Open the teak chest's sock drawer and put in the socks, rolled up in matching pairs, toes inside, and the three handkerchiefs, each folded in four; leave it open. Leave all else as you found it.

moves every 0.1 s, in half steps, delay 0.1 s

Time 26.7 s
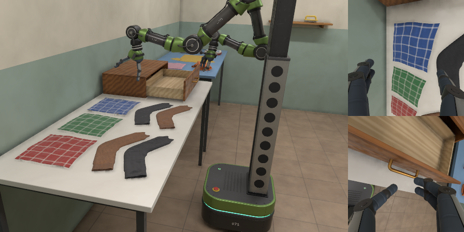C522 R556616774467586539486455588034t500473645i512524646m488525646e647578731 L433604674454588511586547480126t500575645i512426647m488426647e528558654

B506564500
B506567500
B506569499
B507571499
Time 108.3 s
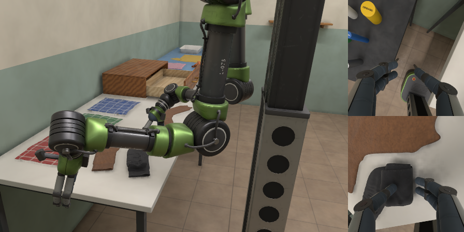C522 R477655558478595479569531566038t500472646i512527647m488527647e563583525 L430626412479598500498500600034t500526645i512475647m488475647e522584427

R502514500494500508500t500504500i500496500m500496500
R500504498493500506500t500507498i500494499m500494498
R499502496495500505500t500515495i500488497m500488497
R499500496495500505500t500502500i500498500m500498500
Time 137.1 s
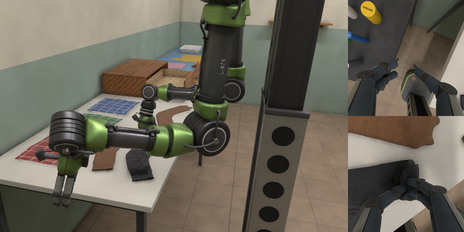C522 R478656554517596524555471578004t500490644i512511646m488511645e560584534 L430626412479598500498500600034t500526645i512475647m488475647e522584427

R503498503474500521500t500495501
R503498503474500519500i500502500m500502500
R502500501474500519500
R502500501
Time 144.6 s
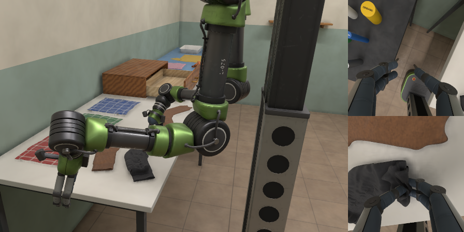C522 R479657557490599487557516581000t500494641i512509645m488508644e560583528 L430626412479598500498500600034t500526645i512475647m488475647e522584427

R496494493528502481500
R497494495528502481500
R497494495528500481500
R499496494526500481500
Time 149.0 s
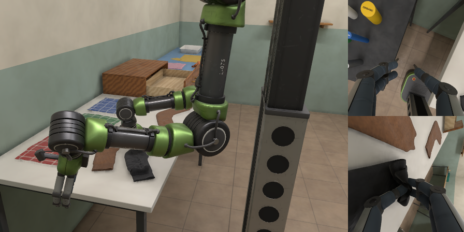C522 R473653549545562564536422551000t500495640i512509645m488508645e537583534 L430626412479598500498500600034t500526645i512475647m488475647e522584427

R502500501472500521500t500518490i500480490m500481490
R502500501472500521500t500515492i500482492m500483492
R502500501472500521500t500513494i500485493m500485493
R502500501472500521500t500508497i500489495m500489495
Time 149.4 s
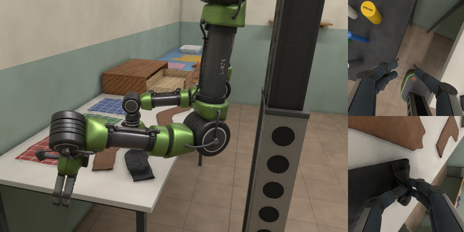C522 R473654549537576553544435562000t500495640i512509645m488508645e545584535 L431626412479598500498500600034t500526645i512475647m488475647e522584427

R500500500470500522500t500506498i500490496m500491496
R502502501470500520500t500503500i500494498m500494498
R500502500470500522500t500495503i500501500m500501500
R502502500472500521500t500490504i500505501m500506501
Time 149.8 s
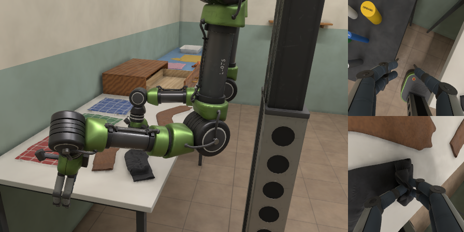C522 R473654548527588539551453572000t500494641i512509646m488509645e552584536 L430626412479598500498500600034t500526645i512475647m488475647e522584427

R502502500472500521500t500489504i500507501m500508501
R502502501470500522500t500489503i500507501m500508501
R502502501468500522500t500494501i500505500
R502502501466500523500t500496500m500503500
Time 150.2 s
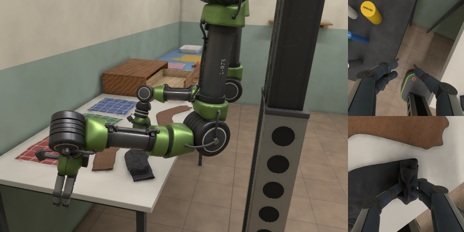C522 R472655548516596523556472578015t500484646i512515647m488515647e557584535 L430626412479598500498500600034t500526645i512475647m488475647e522584427

R502500501468500522500
R504500501477500516500i500501500
Rt500501500
Rt500501500
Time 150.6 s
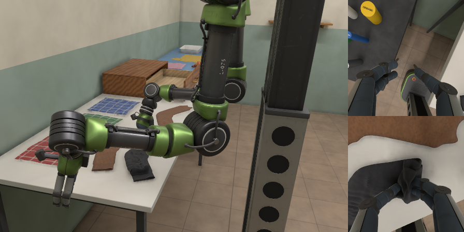C522 R472655548504600506558493581021t500480646i512518647m488518647e561583532 L430626412479598500498500600034t500526645i512475647m488475647e522584427

hold
hold
hold
R500500500499500502500t500497500i500503500m500503500
R498498499495500505500t500496500i500505500m500504500
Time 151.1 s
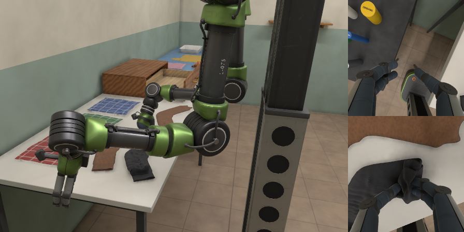C522 R472655548503600504558495581021t500481646i512519647m488518647e561583532 L430626412479598500498500600034t500526645i512475647m488475647e522584427

R497498497493500506500t500495500i500507500m500505500
R497498497491500506500
R500496500484500512500i500502500
R503494503476500518500t500499500
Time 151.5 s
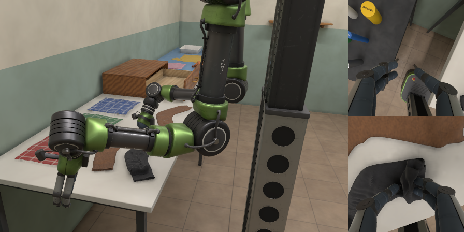C522 R471655547500600500558500582031t500476646i512525647m488523647e561583532 L430626412479598500498500600034t500526645i512475647m488475647e522584427

R505492505468500522500m500501500
R508492506465500525500
R506492507465500525500i500499500
R506492507465500525500t500499500m500501500
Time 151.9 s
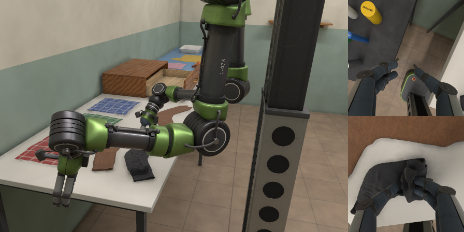C522 R472654547488598482557522580032t500475646i512525647m488524647e562583530 L431626412479598500498500600034t500526645i512475647m488475647e522584427

R504492507465500525500
R506492507467500524500t500501500m500499500
R508496506470500522500t500508498i500495499m500495499
R508498508476500518500t500514495i500490497m500490497
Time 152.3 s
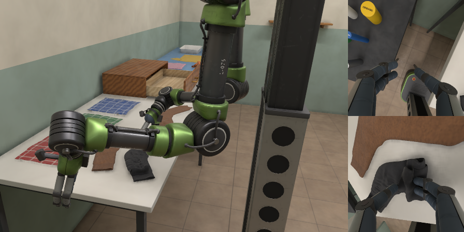C522 R472653548474589463552545573032t500475646i512524647m488524647e559583529 L430626412479598500498500600034t500526645i512475647m488475647e522584427

R509500510479500515500t500502500i500498500m500499500
R509502510481500515500t500508497i500493498m500493498
R509502510480500513500t500497503i500500502m500500502
R508502508484500512500t500505499i500496499m500496499
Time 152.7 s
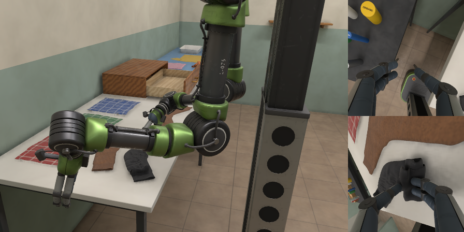C522 R473653549466581453547558566016t500484643i512517645m488517645e556584531 L430626412479598500498500600034t500526645i512475647m488475647e522584427

R505500505498500500500t500515494i500488496m500488496
R502502501514500490500t500527485i500478490m500478490
R501502498526500481500t500523488i500481492m500481492
R501502496532500478500t500512494i500488496m500489496
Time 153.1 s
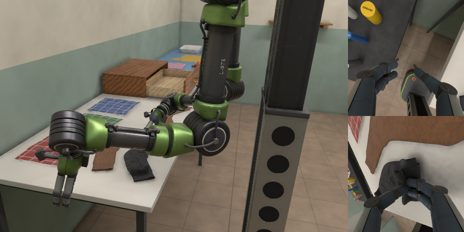C522 R474653550466581452547558566000t500496639i512508643m488508642e555584531 L430626412479598500498500600034t500526645i512475647m488475647e522584427

R499500496533500476500t500508497i500491498m500492498
R499500496533500476500t500507498i500493498m500493499
R499502496534500477500t500506498i500494498m500494499
R499502496534500477500t500505499i500495499m500496499
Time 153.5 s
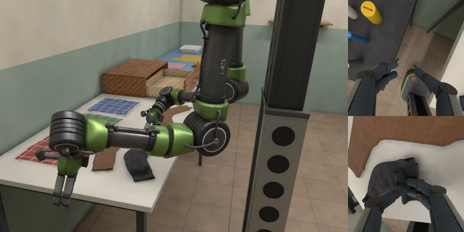C522 R474654550478593469554538576000t500495641i512508644m488508644e559583529 L431626412479598500498500600034t500526645i512475647m488475647e522584427

R499502496534500477500t500503500i500496499m500497499
R499502496532500478500t500501501i500497500m500498500
R499502496532500478500t500500501i500498500m500499500
R499502496532500478500t500499501i500498500m500499500
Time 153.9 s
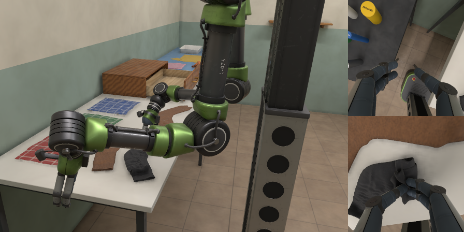C522 R474654550491599488557515581000t500495642i512509645m488508645e562583529 L430626412479598500498500600034t500526645i512475647m488475647e522584427

R498500499534500477500t500498501i500500499m500501500
R500498498532500478500t500494502i500504501m500504501
R500498498532500478500t500491502i500506501m500506501
R500496498532500478500t500490502i500507501m500507501
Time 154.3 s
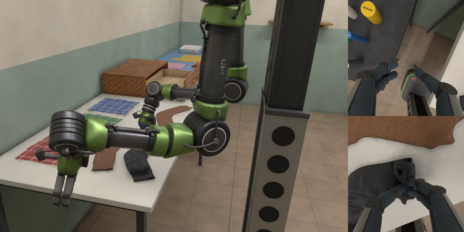C522 R473655550504600506558492581002t500491644i512510645m488510645e562583532 L430626412479598500498500600034t500526645i512475647m488475647e522584427

R499496496532500478500t500491502i500505501m500505501
R500496498530500480500t500491502i500505501m500505501
R502498501516500490500t500492501
R505500505498500500500t500492500i500505500m500505500
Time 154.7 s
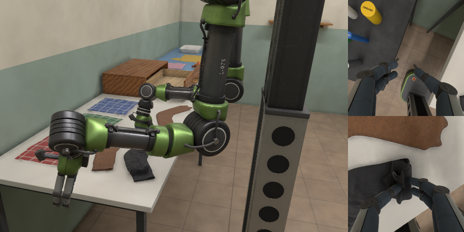C522 R473654550516596524555471578019t500481646i512516647m488516646e558584534 L430626412479598500498500600034t500526645i512475647m488475647e522584427

R508500508486500510500t500493500
R509502510480500513500t500493500i500504500m500504500
R509502510481500515500t500494500i500504500m500504500
R509502510479500515500t500493500i500506500m500506500
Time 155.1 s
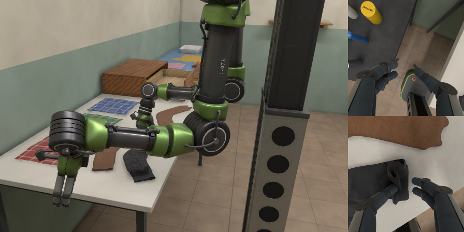C522 R474654551512598518556479580030t500473646i512521647m488521646e560584534 L431626412479598500498500600034t500526645i512475647m488475647e522584427

R508502508479500515500
R508502508479500515500t500495500i500504500m500504500
R508506508477500516500t500498500
R508508508474500519500t500498500i500502500m500502500
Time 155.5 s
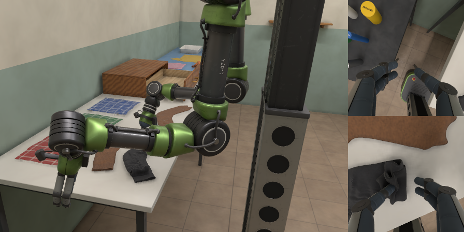C522 R475655552504600505558493581041t500468646i512526647m488526647e562583532 L430626412479598500498500600034t500526645i512475647m488475647e522584427

R506508507472500519500t500499500i500502500
R506508507470500522500i500502500m500502500
R506508507470500522500i500502500
R506510507472500521500t500501500
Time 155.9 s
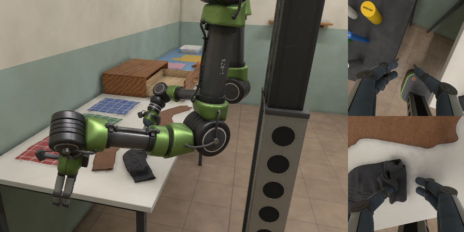C522 R476656553492599489557513581044t500467646i512528647m488528647e562583530 L430626412479598500498500600034t500526645i512475647m488475647e522584427

R503506505481500515500m500501500
Rt500502500
R502500500
Rt500502500
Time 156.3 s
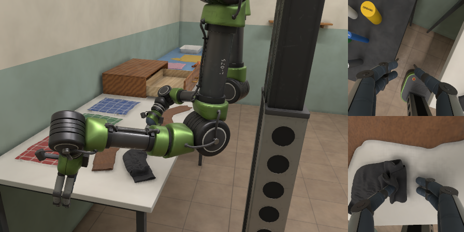C522 R476657553484596479556527579044t500468646i512529647m488529647e560583529 L430626412479598500498500600034t500526645i512475647m488475647e522584427

Rt500502499
hold
R502500500498500500500t500503500i500498500m500498500
R501500498497500503500t500511498i500491498m500491498
R499500496495500503500t500518495i500485496m500485496
R497500495495500505500t500528489i500477493m500477493
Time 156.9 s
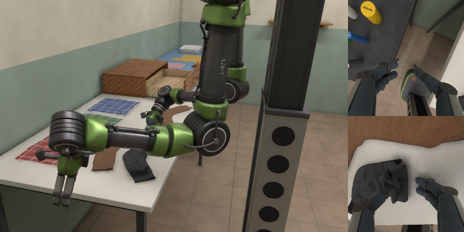C522 R476657553484596478555527579038t500472645i512527646m488527646e560583529 L430626412479598500498500600034t500526645i512475647m488475647e522584427

R497500495493500504500t500521492
R497500495493502506500t500490505i500507503m500507503
R497500495493502504500t500488507i500508504m500508504
R499500494495500505500t500494505i500503503m500504503
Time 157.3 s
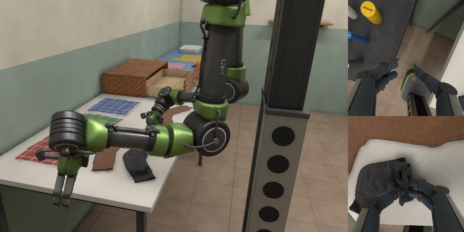C522 R475657552482595474555532577001t500492639i512510642m488510642e559583529 L430626412479598500498500600034t500526645i512475647m488475647e522584427

R499500494495500505500t500507498i500494499m500494499
R499500494493500506500t500512496i500491498m500491498
R499500496493500504500t500514494i500488496m500488496
R497500497493500504500t500508497i500493498m500493498
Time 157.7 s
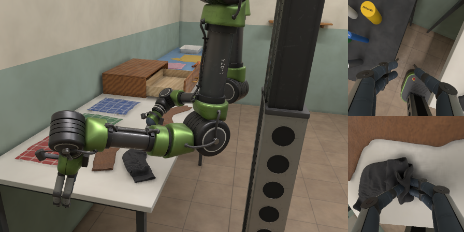C522 R474658551479593471554536576006t500489642i512512644m488512644e559583529 L430626412479598500498500600034t500526645i512475647m488475647e522584427

R497500497495500503500t500504499m500496499
R499500496495500505500t500501501i500498500m500499501
R499498496499500502500t500506498i500493498m500494498
R499498494505500497500t500508496i500491497m500492497
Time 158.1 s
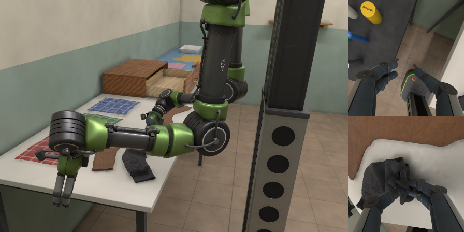C522 R474658550477592468553539575000t500493641i512510644m488509644e558584530 L430626412479598500498500600034t500526645i512475647m488475647e522584427

R498496492512500491500t500516492i500485494m500486494
R498494492516500488500t500516491m500486494
R497492495520500487500t500520488i500482491m500483492
R497494495523500484500t500520488i500482491m500482491
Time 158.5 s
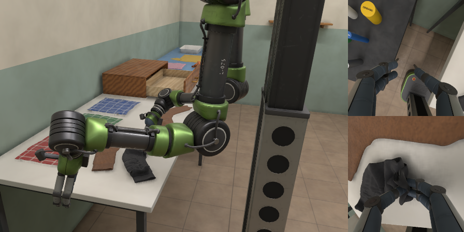C522 R473657549480594472555534577000t500494641i512508644m488508644e559583529 L430626412479598500498500600034t500526645i512475647m488475647e522584427

R497494495525500484500t500521487i500481490
R499494494526500481500
R499494494526500481500m500482491
R499494496528500481500
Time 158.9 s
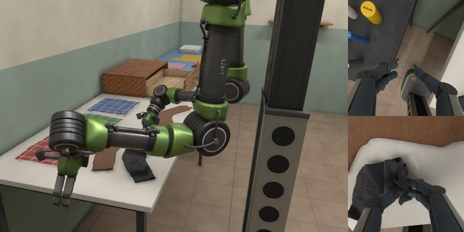C522 R473656549489598486557518580000t500494641i512508644m488507644e561583530 L430626412479598500498500600034t500526645i512475647m488475647e522584427

R499494496523500484500
R500496498
hold
hold
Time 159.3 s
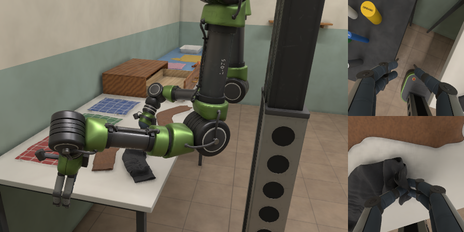C522 R473656549499600499558501582000t500494641i512508644m488507644e562583531 L430626412479598500498500600034t500526645i512475647m488475647e522584427

hold
R499496496512500491500
R496492491526500481500
R492486485535500475500
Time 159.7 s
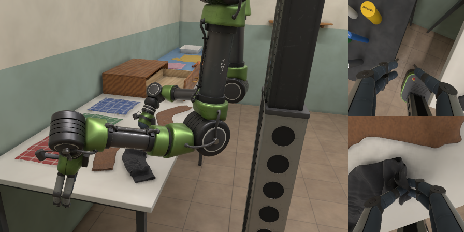C522 R473656548502600503558497581000t500494641i512508644m488507644e561583532 L431626412479598500498500600034t500526645i512475647m488475647e522584427

R490486484539500474500
R490488484535500475500
R490494484534500477500
R490496484530500478500t500520488
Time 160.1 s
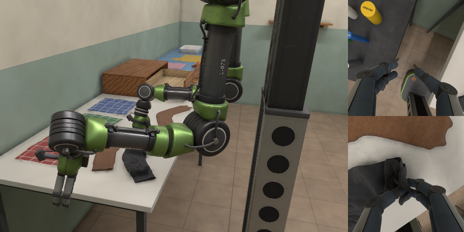C522 R471654546517596524555471578000t500495641i512508644m488507644e557584535 L430626412479598500498500600034t500526645i512475647m488475647e522584427

R489498482530500478500
R489500482528500479500
R489500482526500481500
R493500487514500490500
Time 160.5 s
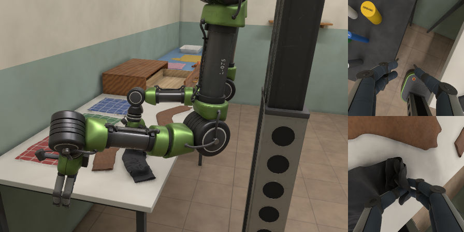C522 R469653544528587540550451571000t500495641i512508644m488508644e549584536 L430626412479598500498500600034t500526645i512475647m488475647e522584427

R496498491499500502500t500518490i500483492m500483492
R497496495488500509500t500514493i500486494m500487494
R499496496482500512500t500512494i500488495m500488495
R500498498477500516500t500508497i500492497m500492497
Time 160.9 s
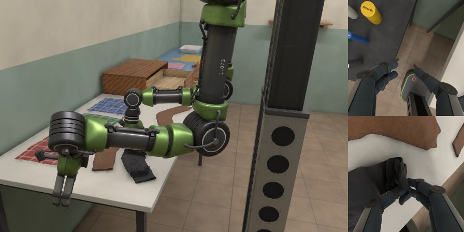C522 R468653542528587540550451571000t500495641i512508645m488508644e546584535 L430626412479598500498500600034t500526645i512475647m488475647e522584427

R500502498474500519500t500497502i500501500m500501500
R500504500470500522500t500490504i500507502m500507502
R500504500470500522500t500487504i500509502m500509502
R502504500470500522500t500486504i500510502m500510502
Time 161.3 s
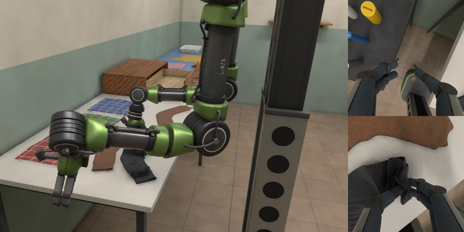C522 R467654542519595526555468577005t500490644i512511646m488511646e551584536 L430626412479598500498500600034t500526645i512475647m488475647e522584427

R502504500471500524500t500493502i500505501m500506501
R502504500470500522500t500496500i500503500m500504500
R502502500470500522500t500498500i500503500m500503500
R502500501470500522500
